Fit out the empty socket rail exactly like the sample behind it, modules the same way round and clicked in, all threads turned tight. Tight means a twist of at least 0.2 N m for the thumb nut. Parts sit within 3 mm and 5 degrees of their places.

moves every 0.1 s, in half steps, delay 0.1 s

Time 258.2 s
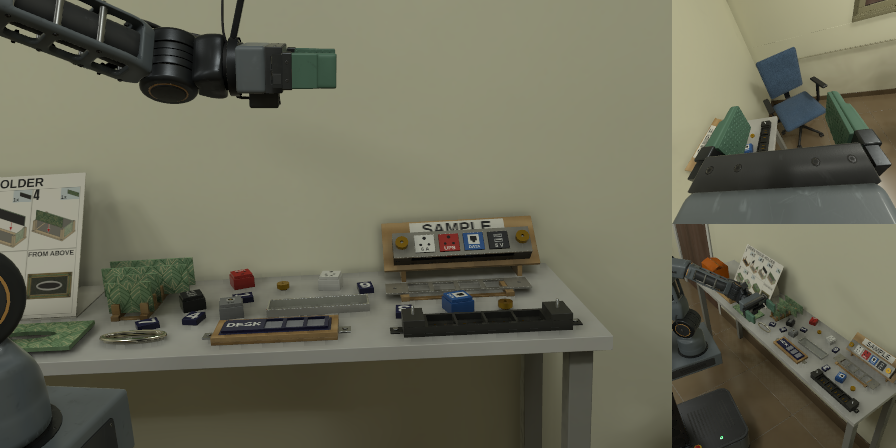C514 R500502460600508501501506400094e391473405

hold
B500500498
B500500491
B500500482
B500500472
R501500498 B500500463
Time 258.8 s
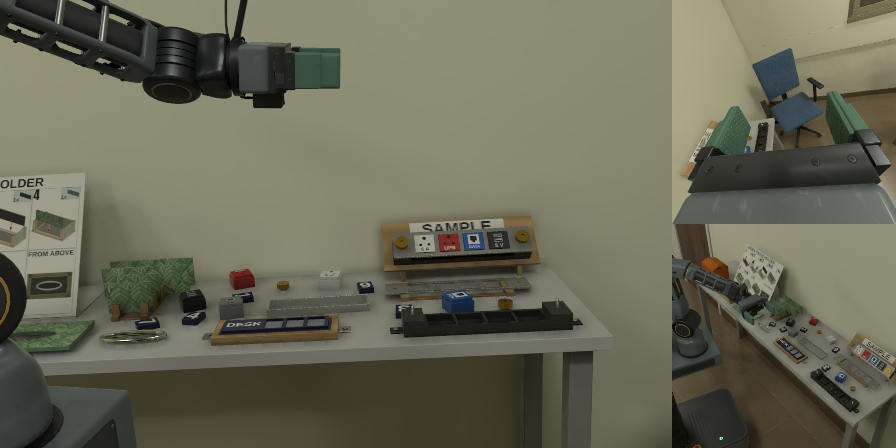C514 R502502456600508498497506400094e391473405

B500500455
B500500448
B500500442
B500500435
R501500498 B500500429
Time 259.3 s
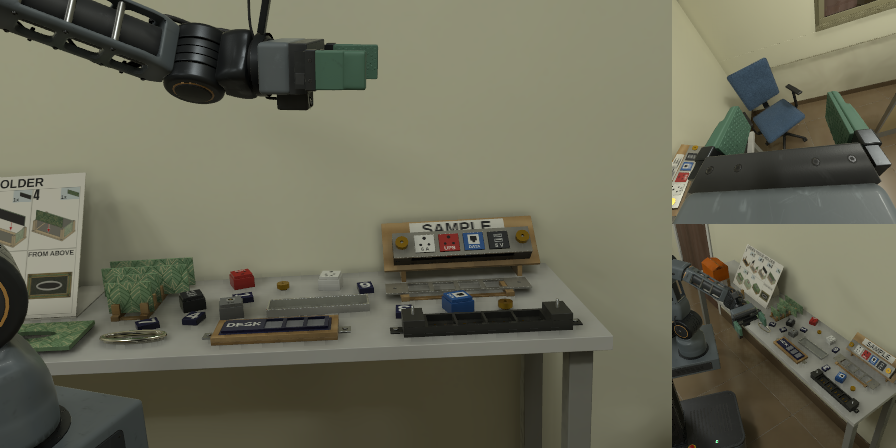C514 R512502432597508477477506403094e392473406

B500500425
B500500421
B500500418
B500500416
B500500416
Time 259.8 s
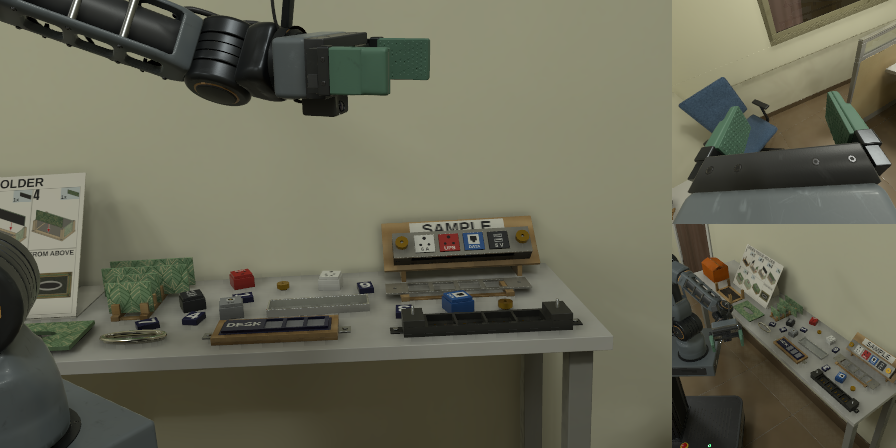C514 R517502401588508453452506412094e394473407

B500500416
B500500417
B500500419
B500500422
B500500426
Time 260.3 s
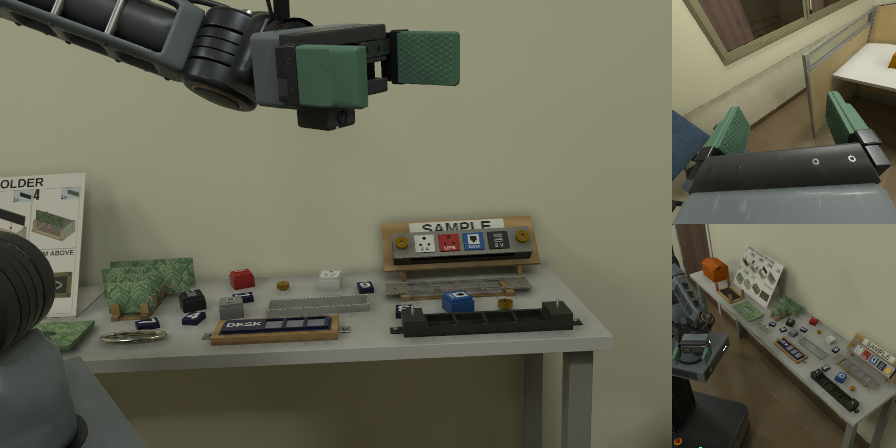C514 R511502361568508427426506433094e397473407

B500500432
B500500438
B500500445
R502500501 B500500452
B500500460
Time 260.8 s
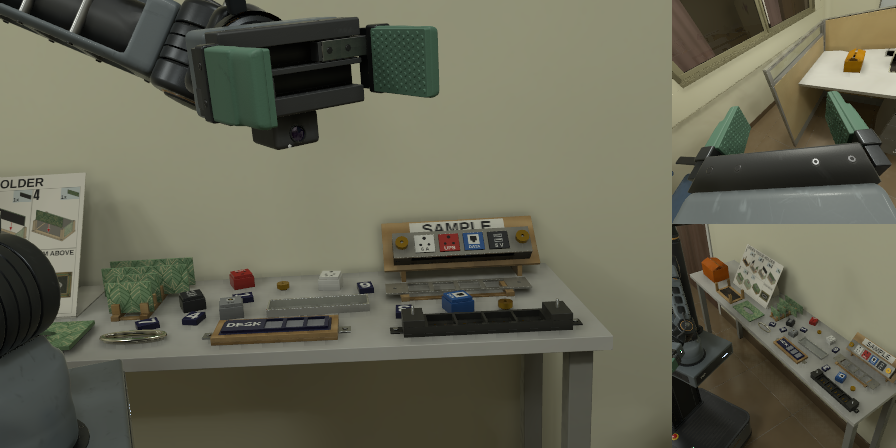C514 R501502339551508414414506449094e399473407

B500500468
B500500477
R499500502 B500500486
R501500503 B501500496
B507500508
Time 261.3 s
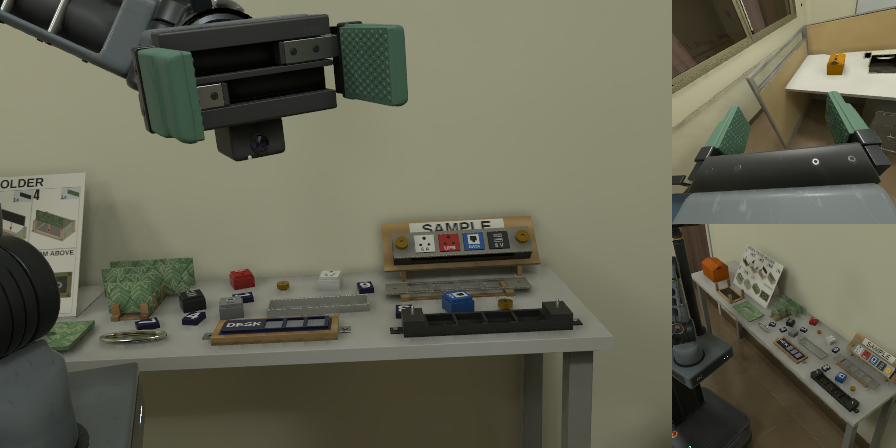C514 R496502329543508410410506457094e400473406

B518500523
B530501539
R505500504 B541502553
R503500503 B549503563
B555504568
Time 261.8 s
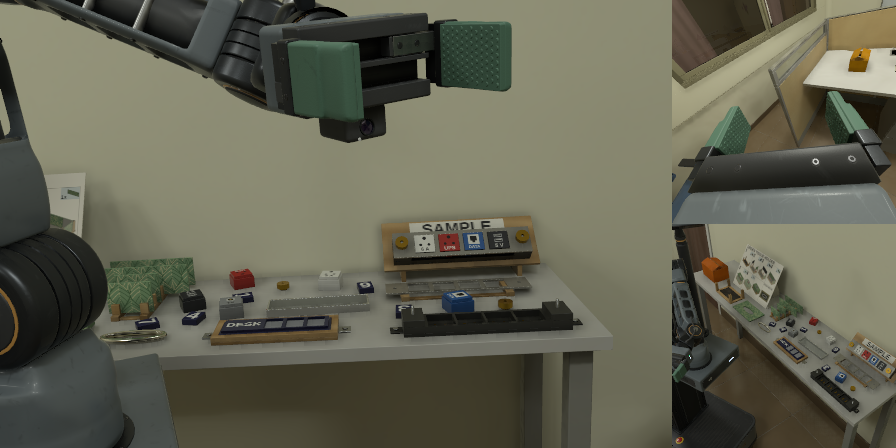C514 R517502347554508416416507446094e410473410

B559504572
B560504573
B558504571
B554503566
B547503556
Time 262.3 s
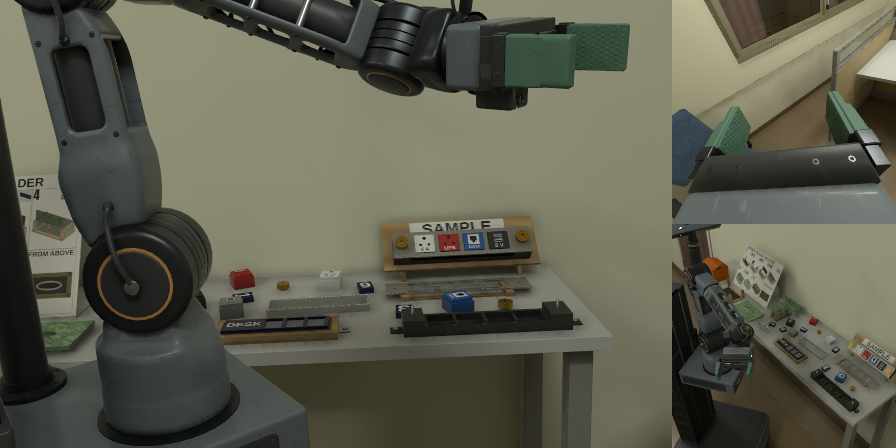C514 R558502396576508435435506425094e440473427

B538502545
B527501532
B514501516
R498500495
hold
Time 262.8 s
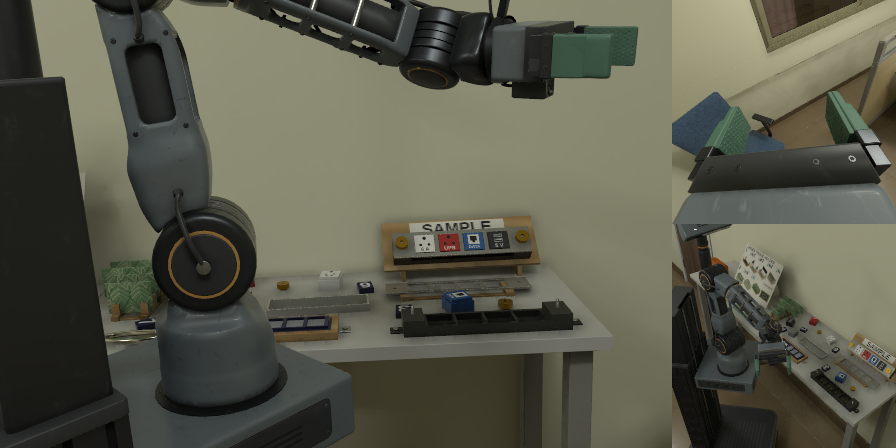C514 R569502416582508443443506418094e448473435

hold
hold
hold
hold
R483512517502498507500 B500500500
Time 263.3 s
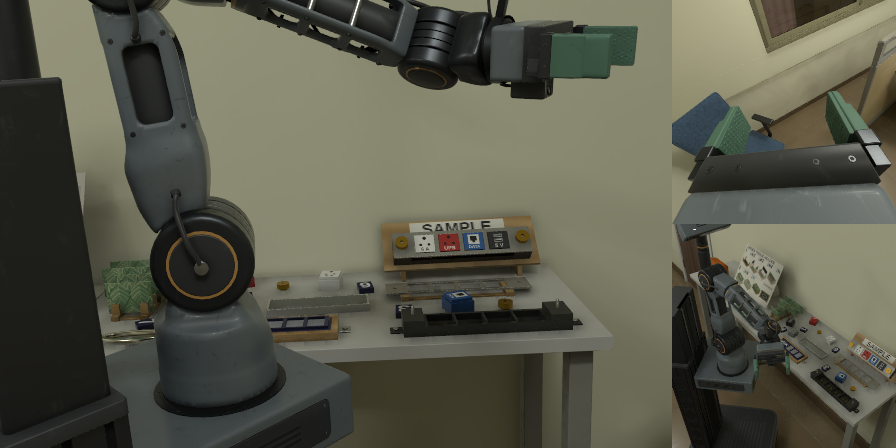C514 R569502415582508443443506418094e448473435

R463526537503498516497
R442538558504496523500
R431548571506494530495
R421554580507494533500
R418556585506492534500
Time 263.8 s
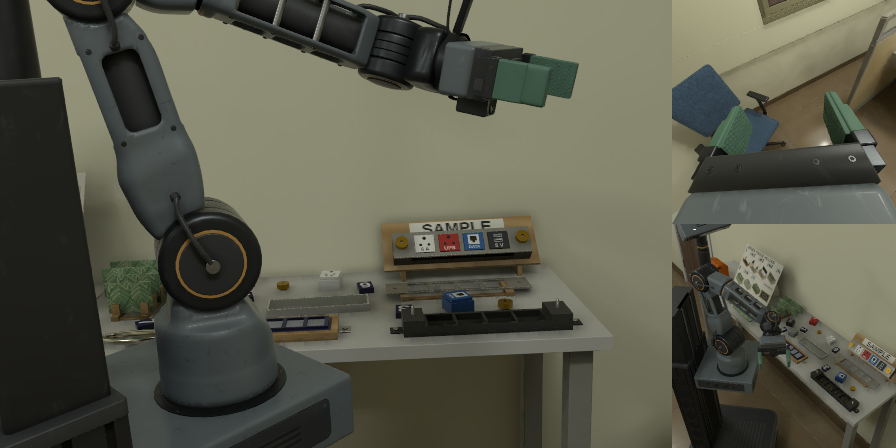C514 R554512431580527447446498416089e438475427

R418558585506490534500
R418560585508490535496
R415560586508488535500
R415558586508486535500
R415558586509486533500
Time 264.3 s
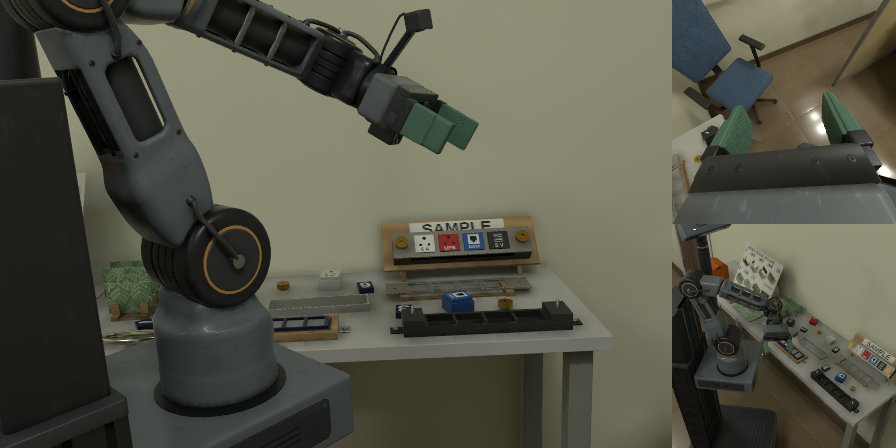C514 R533526451574551456455489411085e438477416

R417558587509486533496
R416558588510486531500
R414556588510484531500
R414556588512482532500
R414556588512482532496
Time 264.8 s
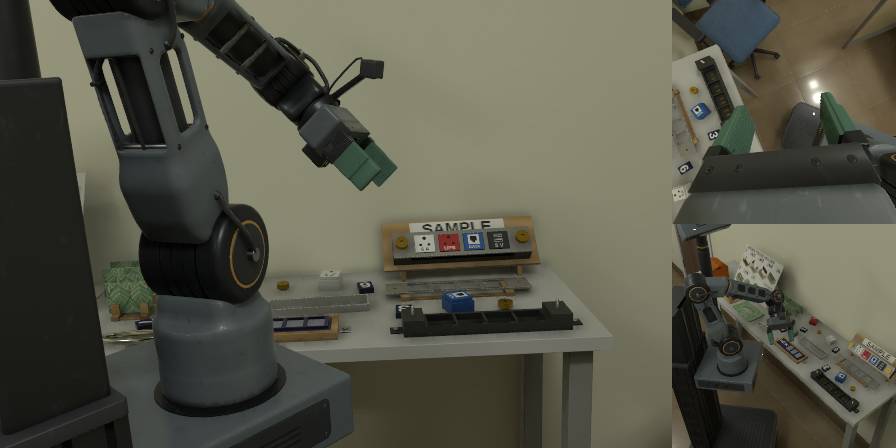C514 R511541474562573470472486405081e450476414

R414556588512482530500
R412556589513482528500
R412554589515482529500
R412554589515480529496
R414554590516478527500
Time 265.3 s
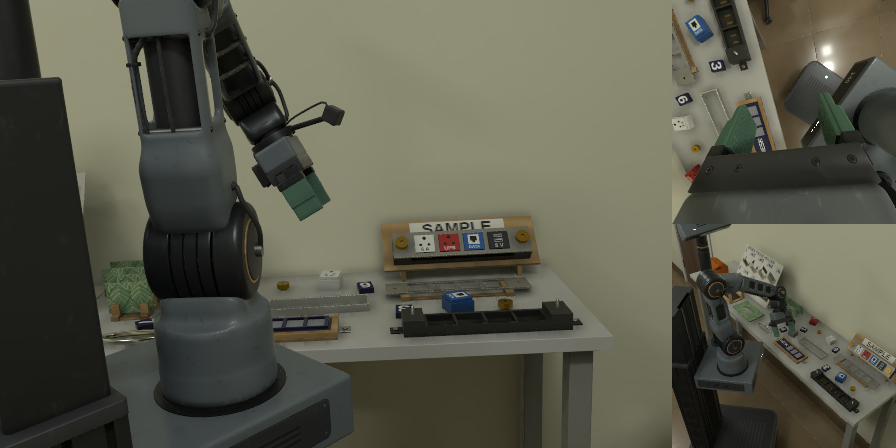C514 R488555497544589488491491401073e459472426

R412554589516478525500
R412554589516480525500
R414554588516480525497
R417554587513480522500
R418554585510482519500
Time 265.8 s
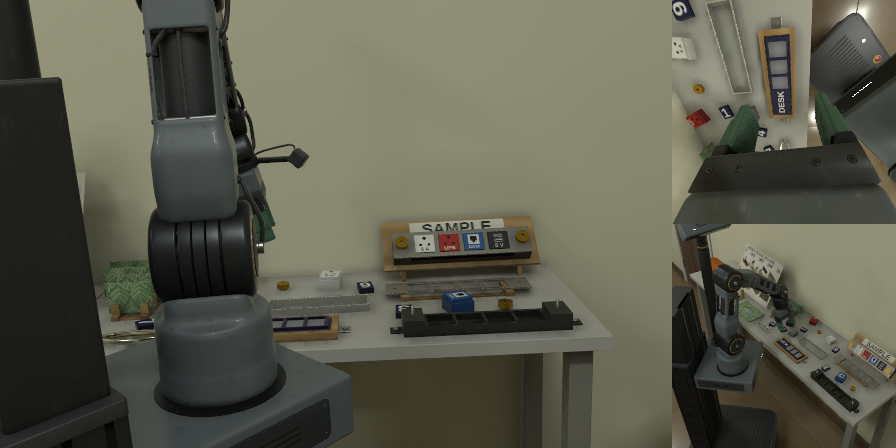C514 R463571522523597508512505401070e458473450

R421556582506482517500
R424560579501484515496
R427562577497484514500
R427562575496484511500
R431562572492486510500
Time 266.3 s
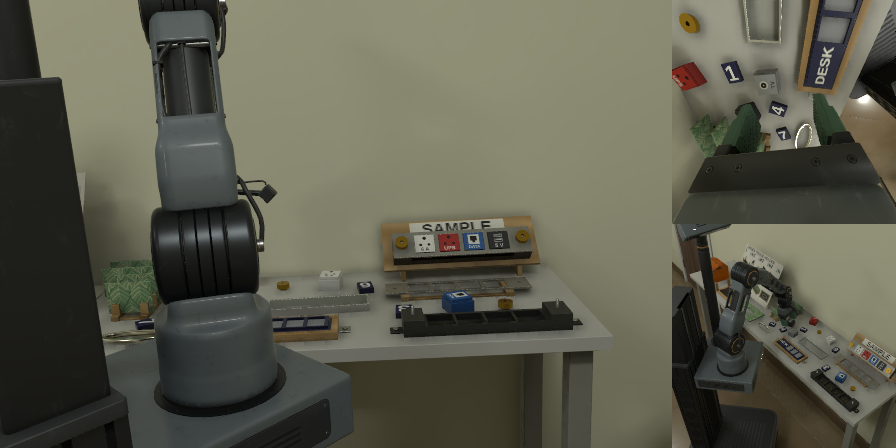C514 R443586542510599510525507404066e452482474

R434562569490486511500
R436562568490488511500
R440558563492488510497
R453546551493490506500
R470532536496494505500
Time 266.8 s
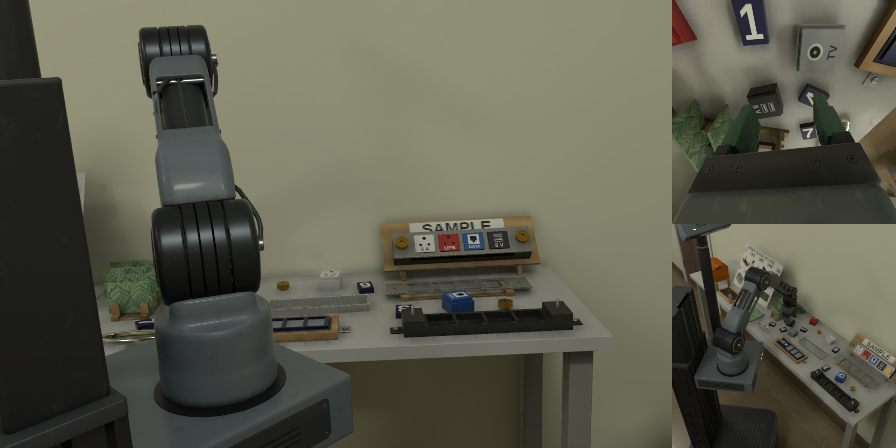C514 R427601559502600501536500407066e444499494

R485516518499496504500
hold
hold
hold
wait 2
R493512506
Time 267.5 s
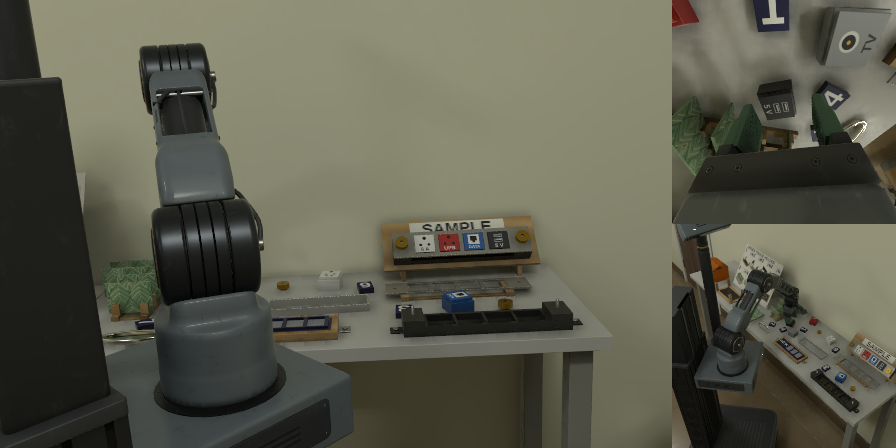C514 R425603561500600500537500407063e443502496

R487526512
R490534509
R496530505
R500518500
R500508500
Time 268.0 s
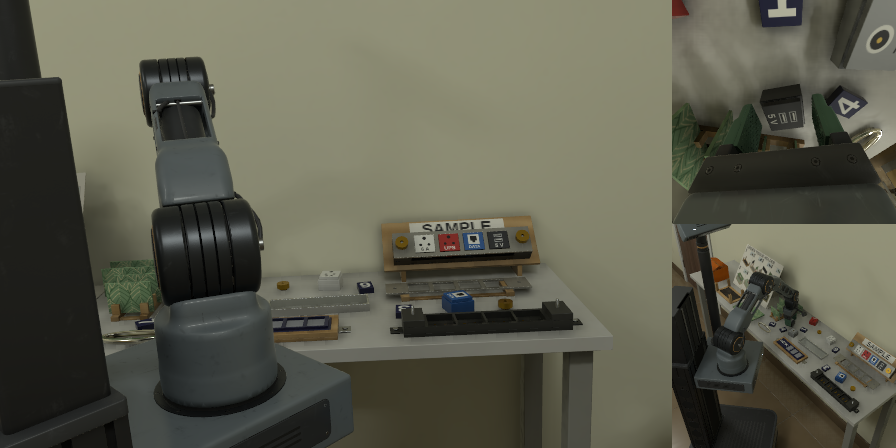C514 R423610563500600500537500407063e442507499

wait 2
R500498500500500500460
R500498500500500500460
R500500500500500500460
hold
R500500500500500500460
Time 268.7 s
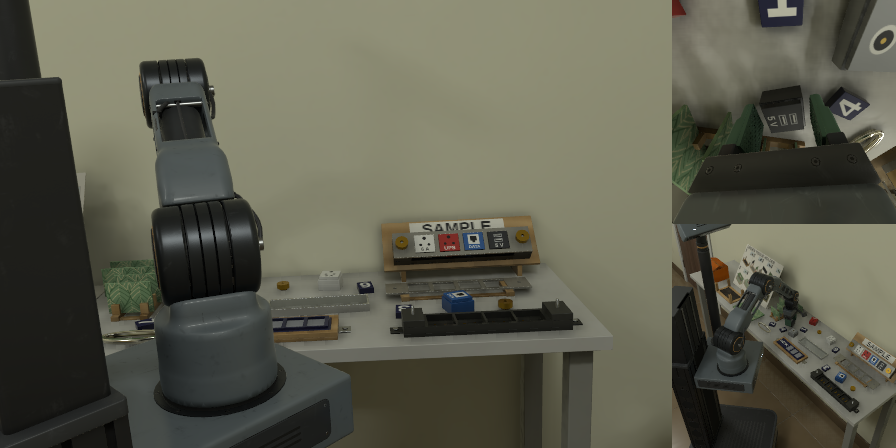C514 R423610563500600500537500407050e441507499

R500500500500500500460
R500500500500500500490
R500500500500500500490
R500500500500500500490
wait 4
R501474498
R504448500502502501500
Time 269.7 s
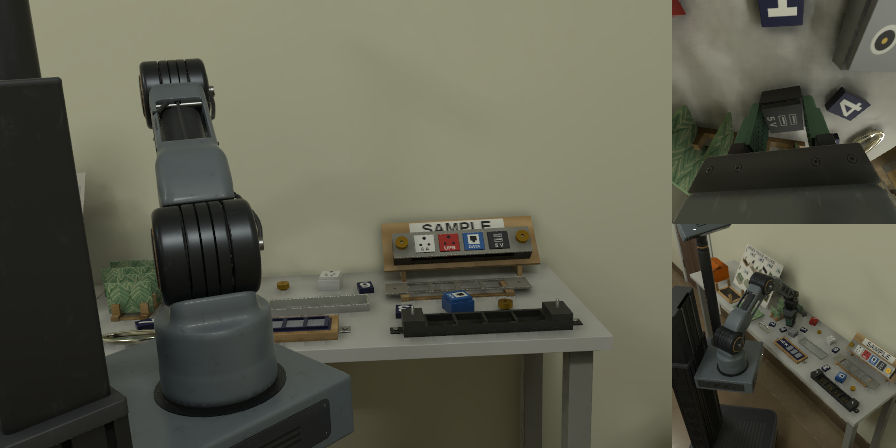C514 R423609563500600500537500407044e442506499

R521426495510512502500
R542424490520526503500
R568436484533546510500
R591456478539560515500
R608472474538570518500
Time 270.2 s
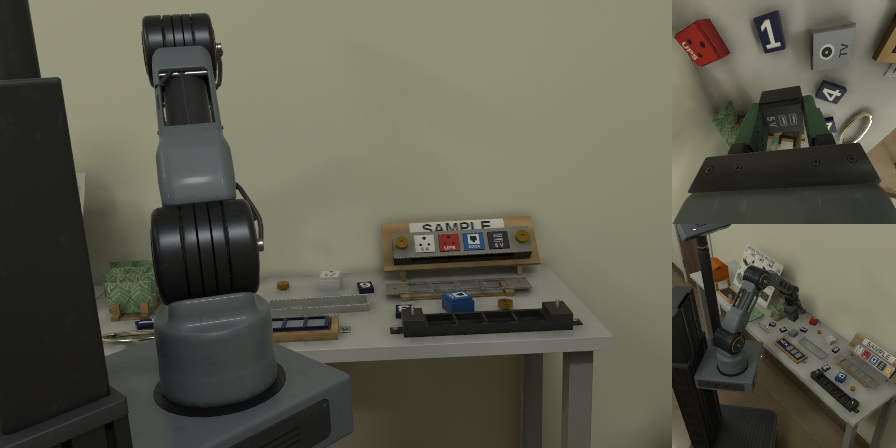C514 R434593560497598519512519403044e448493488

R614478469531572520500
R617484466522574521500
R619490465511574521500
R620496463505576521500
R621500461499576519500
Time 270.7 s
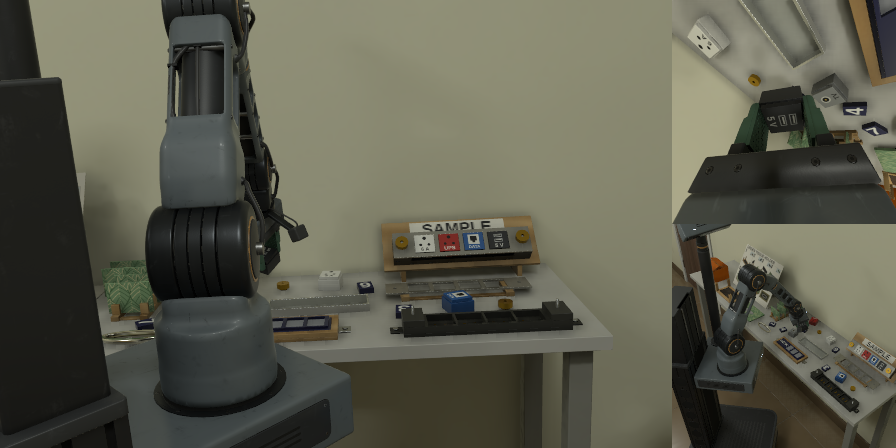C514 R468588551502591541439534428044e462481472

R623500462499576519500
R623500462499576519500
R623500462502576518500
R623500462505574517500
R623500462507574515500
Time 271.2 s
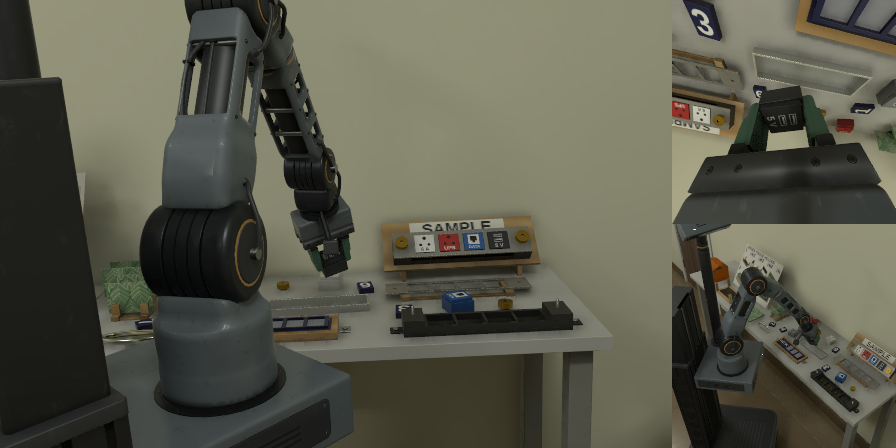C514 R496588542512592537404521479044e470480469

R623500462509576516500
R623500462509576516500
R623500462512576515500
R623502462512576515500
R621502461511574517500
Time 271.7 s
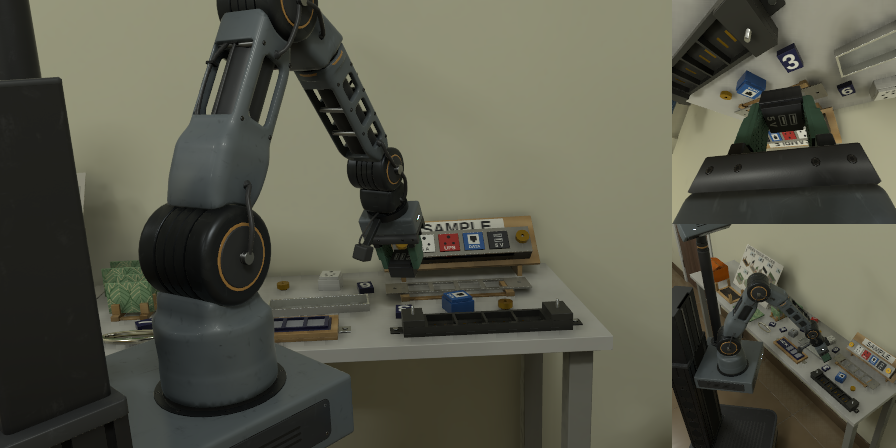C514 R528588531524591534412505548044e481481467

R619508461507572522500
R615512461503572527500
R610518462495570532500
R604522462487568536500
R595526463482566536500
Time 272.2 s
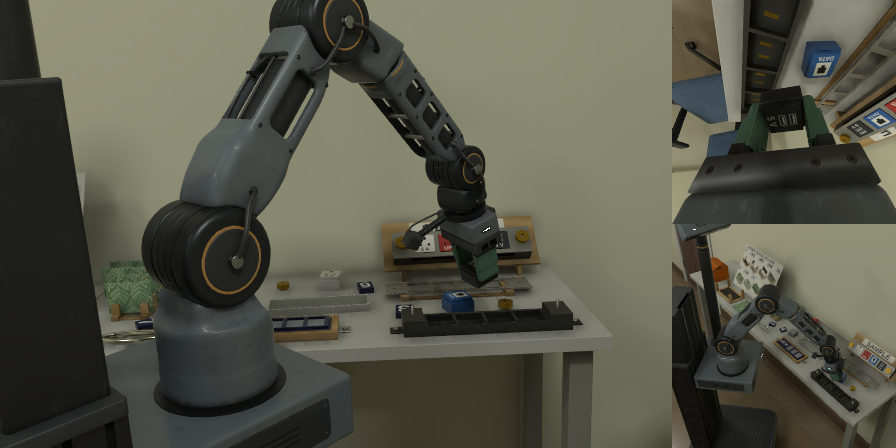C514 R561592520517597517467489594044e500492469

R583524467479560533500
R561518473482544525500
R540512483486528514500
R520506492493514506500
hold
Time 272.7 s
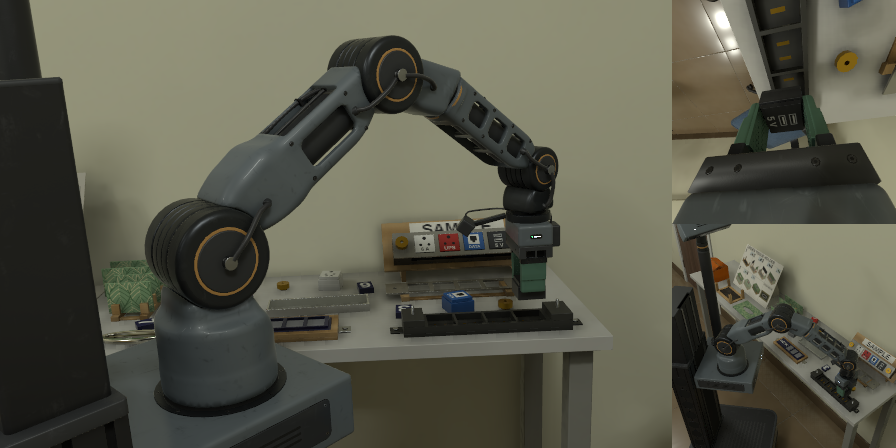C514 R575596514501600500504500600044e513505472

hold
R500498500500500500500
hold
R500500500
R499504502
R498520510500498500500
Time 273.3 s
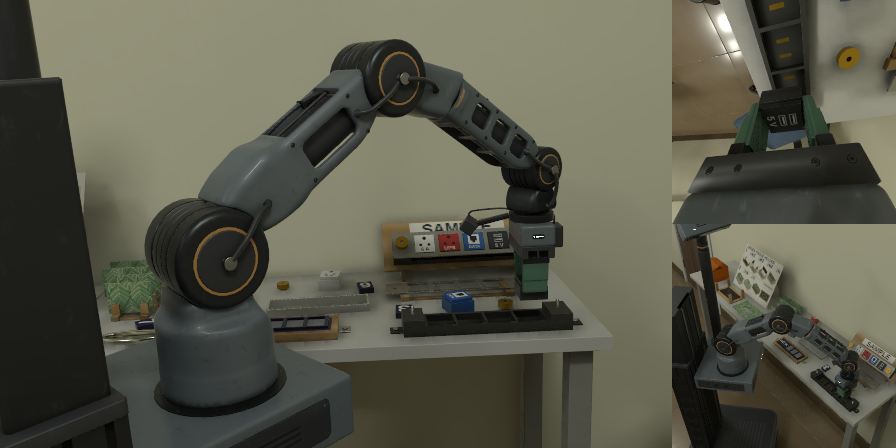C514 R576596514500600500505500600044e514506472

R498534516
R497538514500498500500
R498530506
R500520500
R503514499
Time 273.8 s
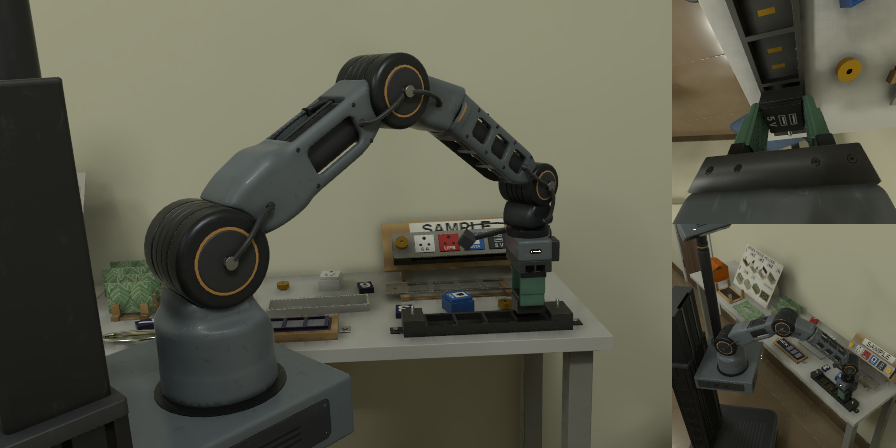C514 R575603517500600500503500600044e515510475

R504512500
R504510500
R503510499
R500508500
hold
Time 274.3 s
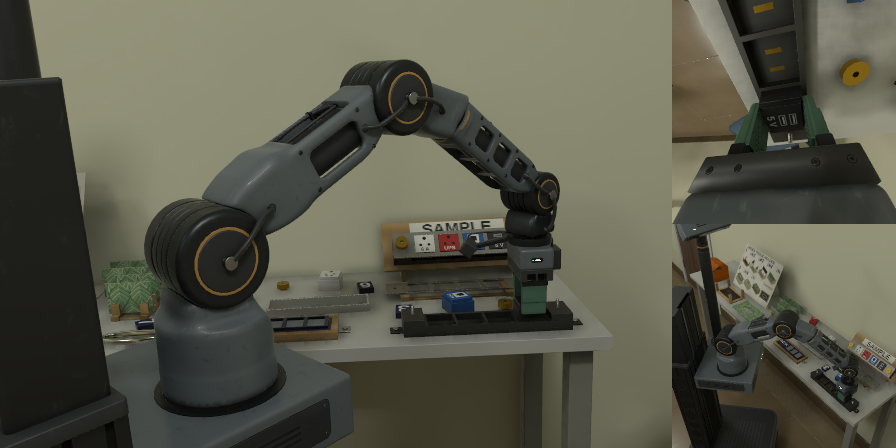C514 R576607517500600500503500600044e516513475

R500506500
hold
R500504500
hold
R500510500
R500516500
R500520500
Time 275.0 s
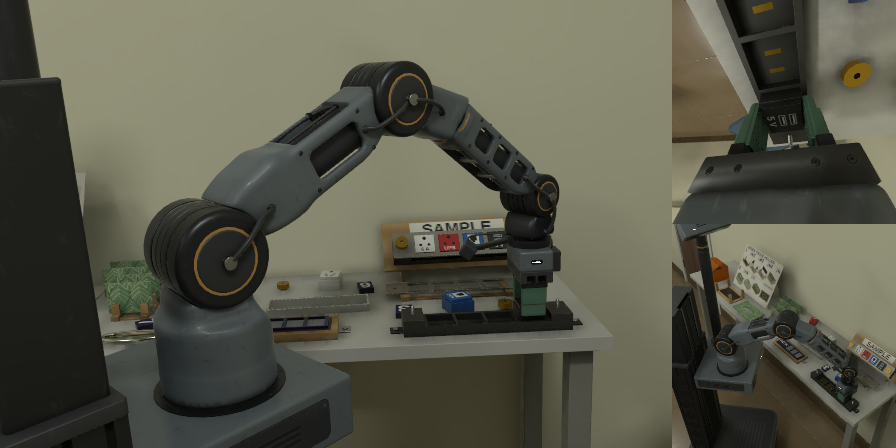C514 R576608517500600500503500600044e517513475

R500522500
R500522500
hold
hold
R500506500
R500500500
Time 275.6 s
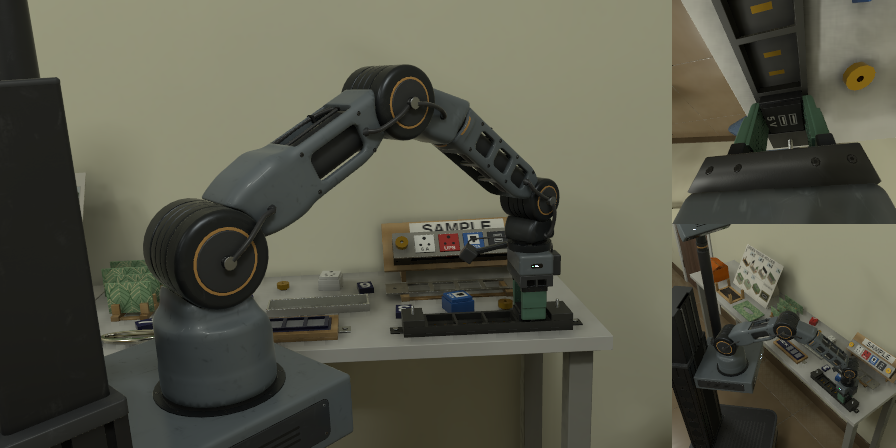C514 R576609517500600500503500600044e517514476

R500498500
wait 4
R500496500
hold
hold
R500498500500500500510
R500498500500500500520
hold
hold
hold
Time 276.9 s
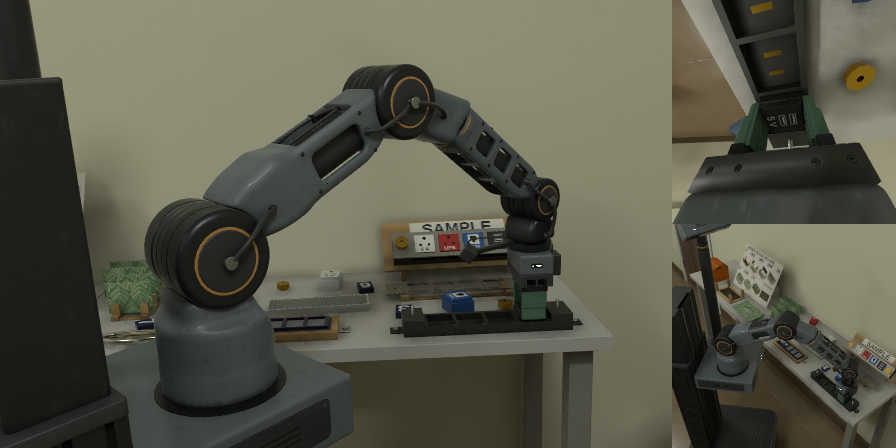C514 R576609517500600500503500600044e517514476

hold
hold
hold
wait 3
R500502500
hold
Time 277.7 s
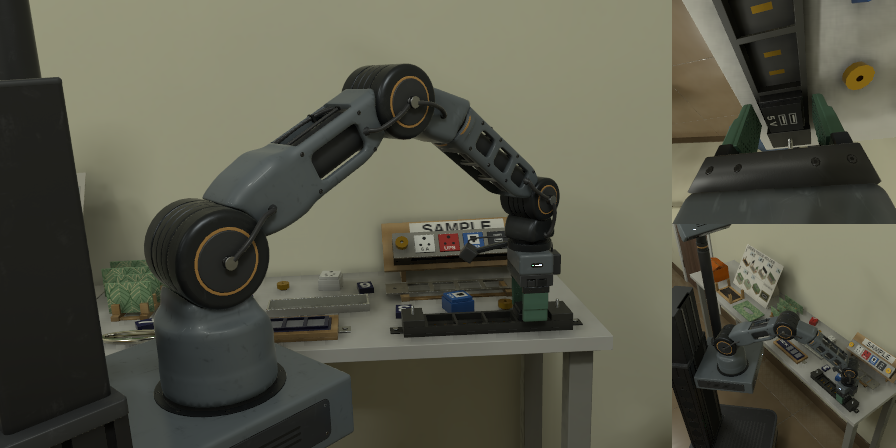C514 R576609517500600500503500600064e517514476

hold
hold
R501476498
R498452499501504498500
R488438508506522496500
R477440517508542495500
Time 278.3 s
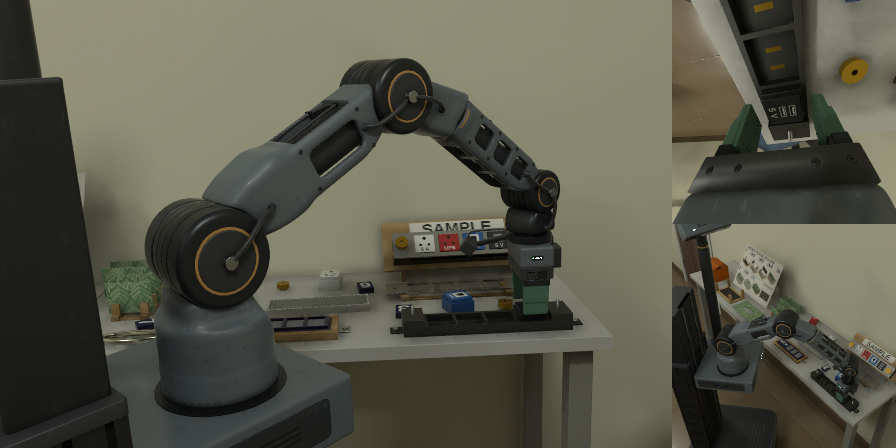C514 R576604516500600500504500600064e516511475

R467458526513560494500
R459478530517572494500
R457490531522578493500
R456492533521580495500
R453498536518580502500
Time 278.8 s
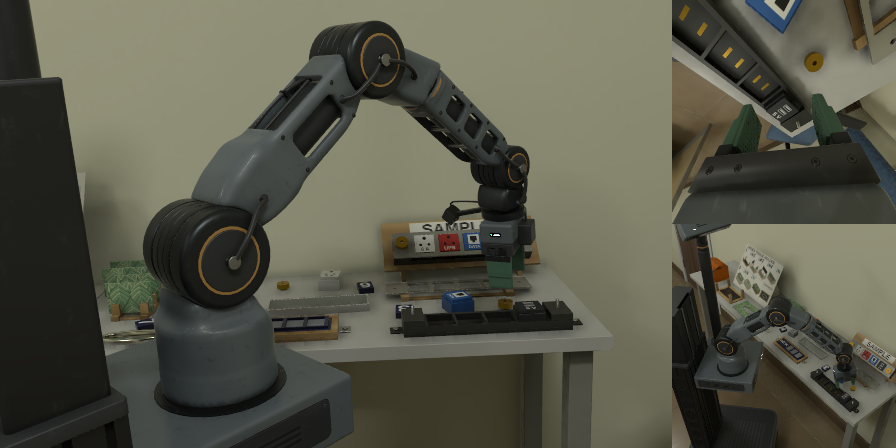C514 R567594523509599511556486582064e506499473

R447512540514578509500
R444532543500568517500
R446548542487554523500
R460548534482534521500
R473536520484518515500
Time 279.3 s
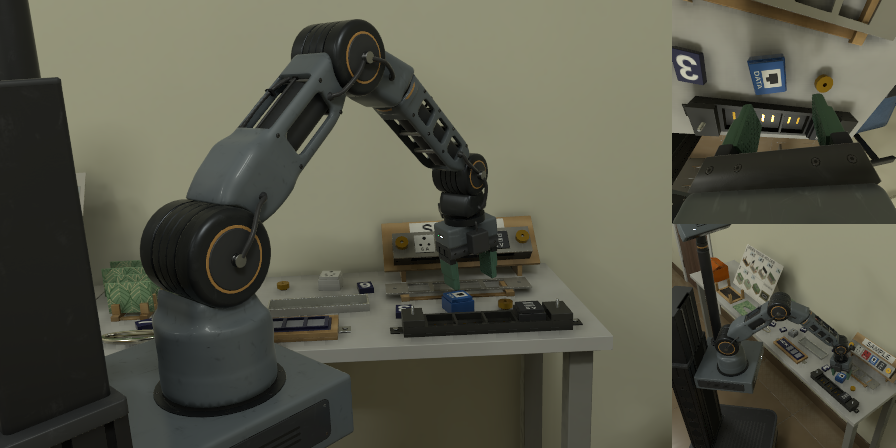C514 R553600534507599508595491530064e502500480

R488518508490506509500
R497506503
hold
hold
R499510508
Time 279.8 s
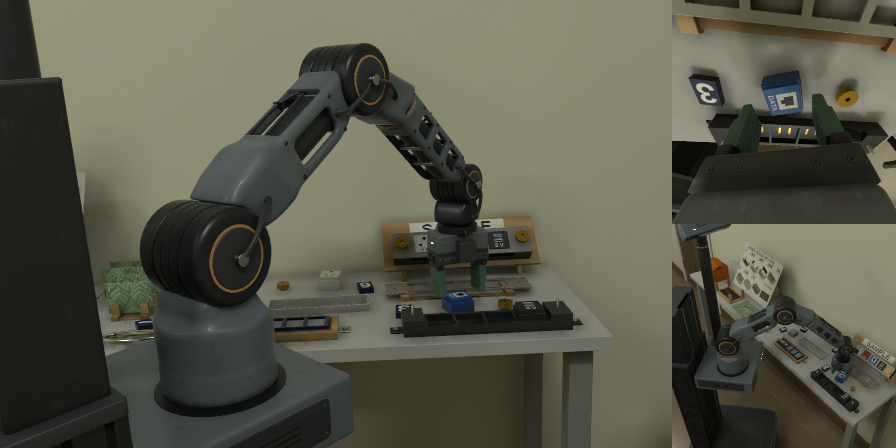C514 R550605536500600500597500523064e503506485

R499520515500498500500
R500526513
R500524504
R501516498
R500506500
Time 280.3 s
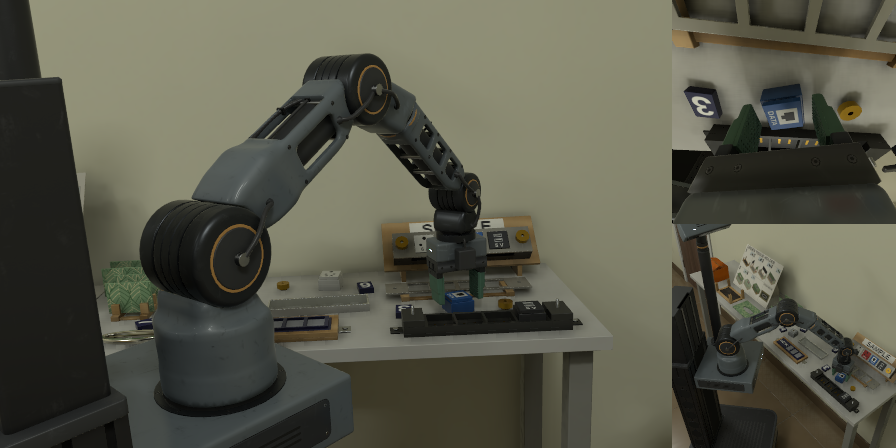C514 R549610539500600500597500524064e504510487

hold
R500500500
R501500498500500500460
R501500498500500500460
R500500500500500500460
hold
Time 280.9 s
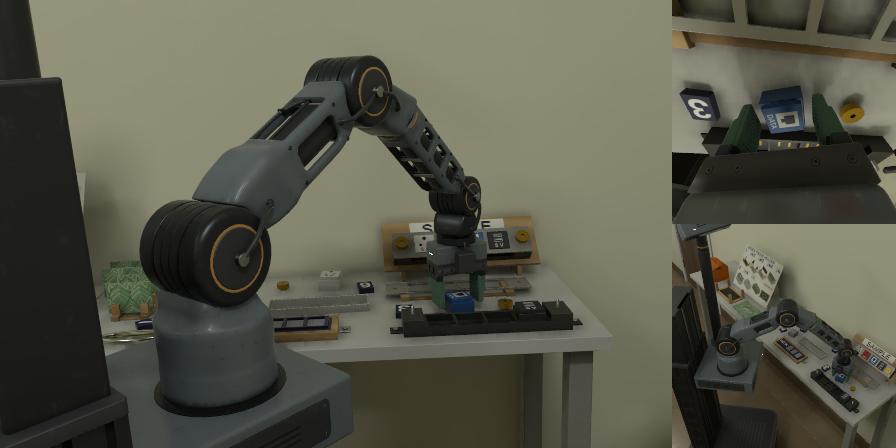C514 R550610538500600500597500524064e504510487

hold
R500500500500500500460
R500500500502500501460
R500500500500500500490
R500500500500500500490
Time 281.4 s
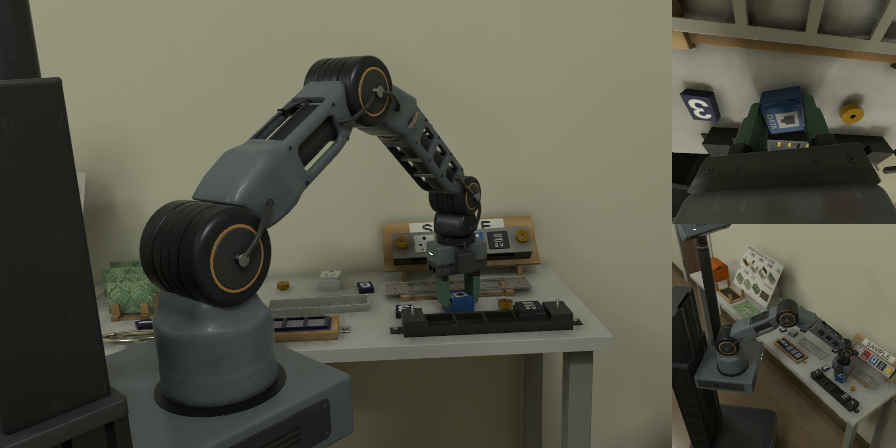C514 R549610538500600500597500524044e504510487

R500500500500500500490
hold
hold
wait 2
R500472500
R503444499501496498500
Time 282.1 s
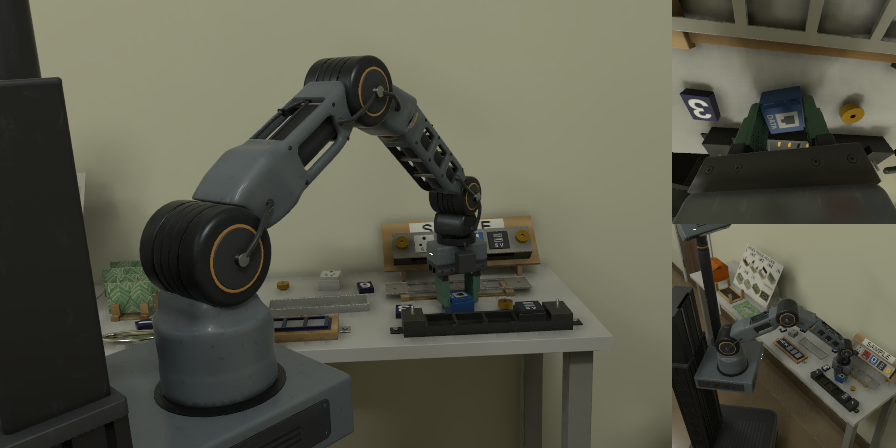C514 R549610538500600500597500524044e504510487

R511426487507474492500
R520432473512450485500
R529452462510430478500
R534478455506418479500
R536496449497414486500
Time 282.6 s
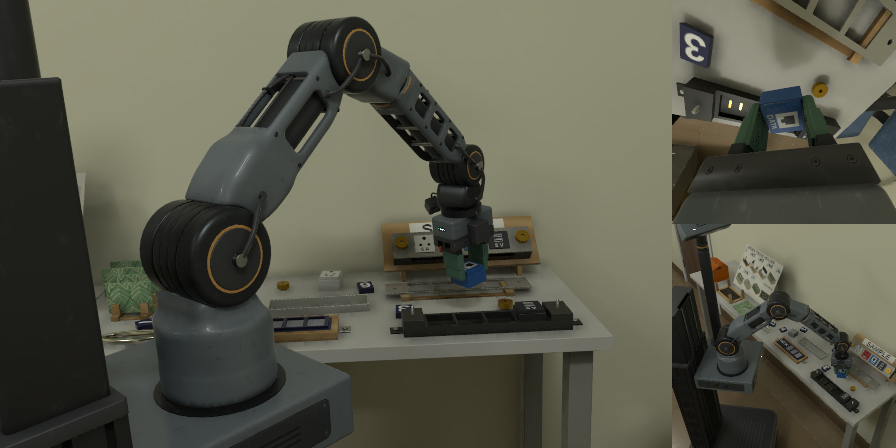C514 R555595531511599510573485566044e500497477

R535502447488412493500
R529506449482416504500
R526508454479422509500
R520508463483440511500
R512506474488462508500
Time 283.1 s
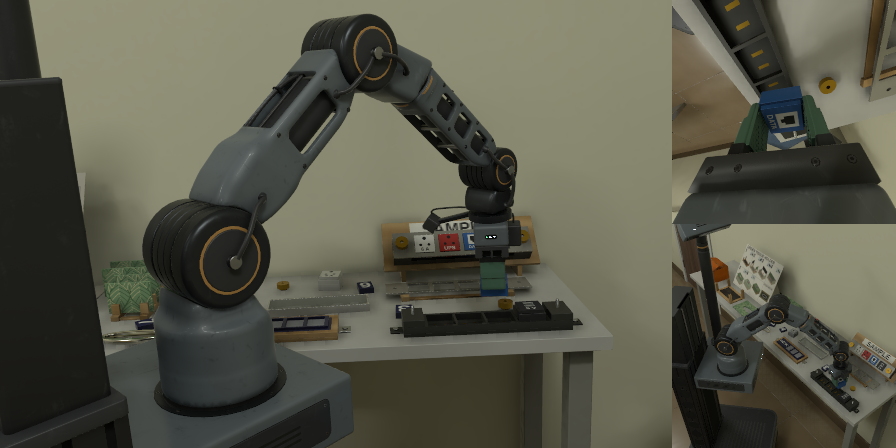C514 R563596518502600503512497599044e506499473

R504504489493482506500
hold
R500498500500498500500
hold
hold
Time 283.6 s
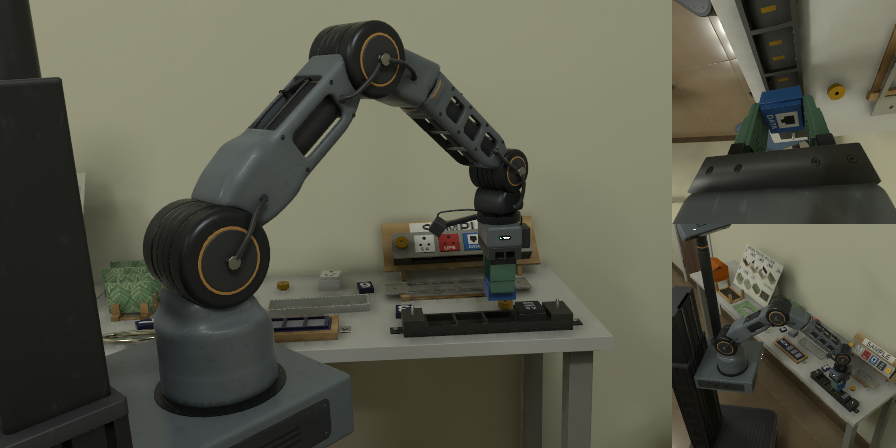C514 R563596517500600500503500600044e507500473

R500518500
R498536499
R496540499
R497530501
R500520500
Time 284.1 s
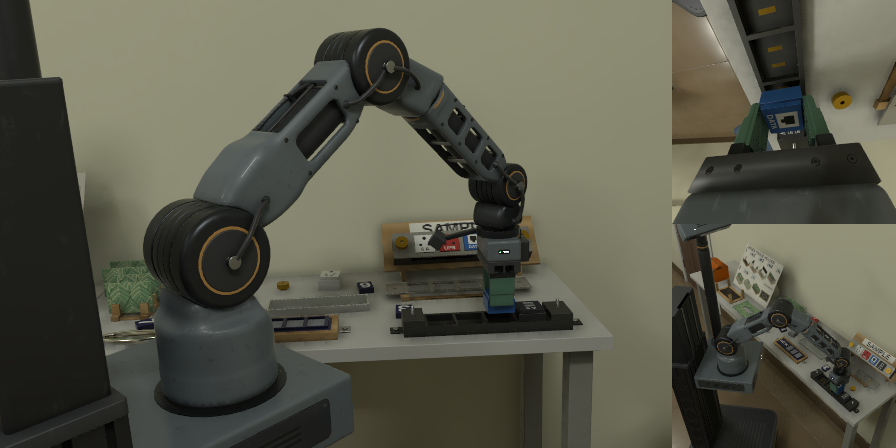C514 R563603517500600500503500600044e509502474

R502514501
R504510500
R504510500
R503510499
R500508500
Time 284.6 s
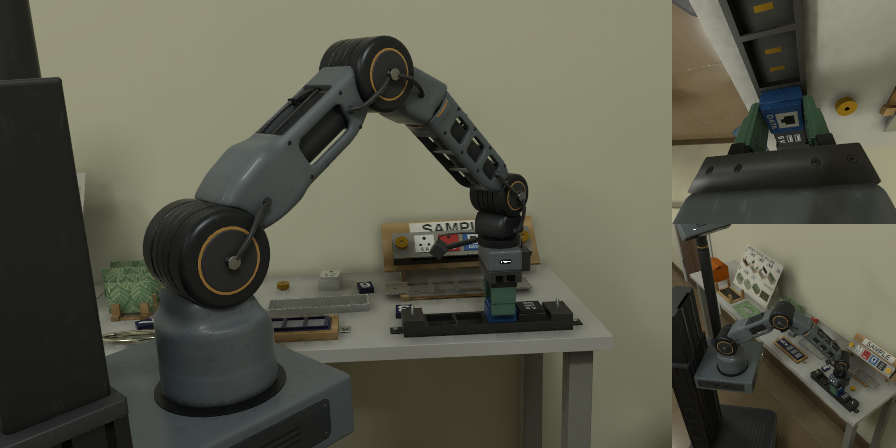C514 R563606517500600500503500600044e510505475

R500508500
hold
hold
R500510500
R500516500
R500520500
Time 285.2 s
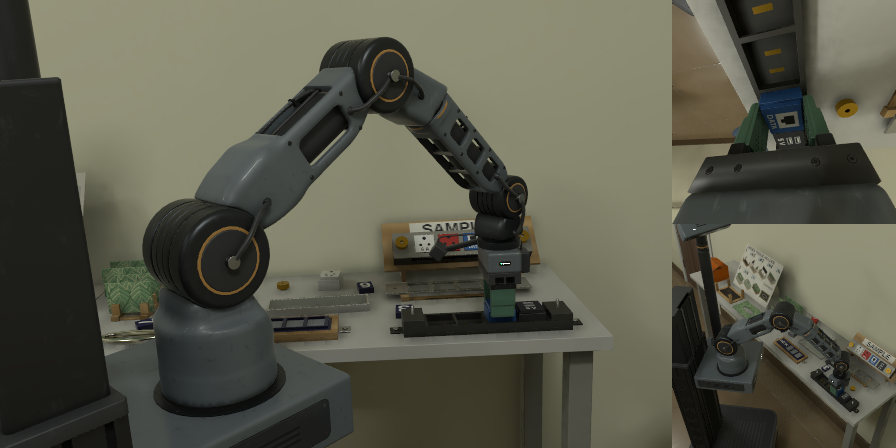C514 R563607517500600500503500600044e511505476

R500522500
hold
hold
hold
R500506500
R500498500
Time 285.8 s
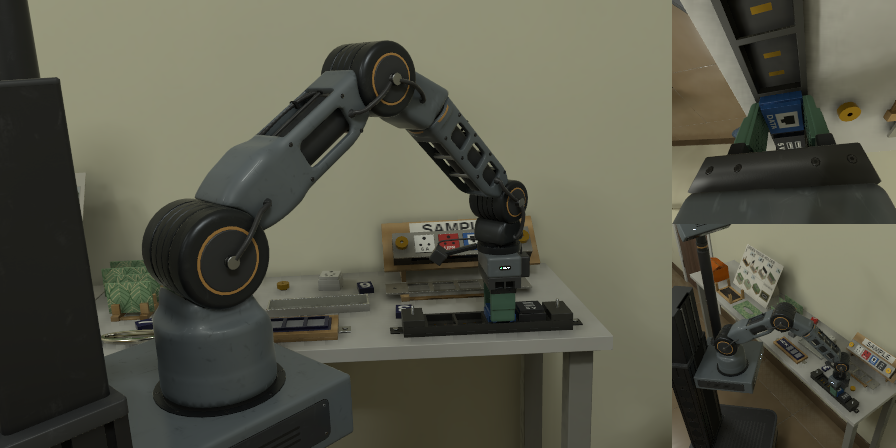C514 R563609517500600500503500600044e511506476

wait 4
R500496500
hold
hold
R502496501500500500510
R502498501500500500520
hold
hold
hold
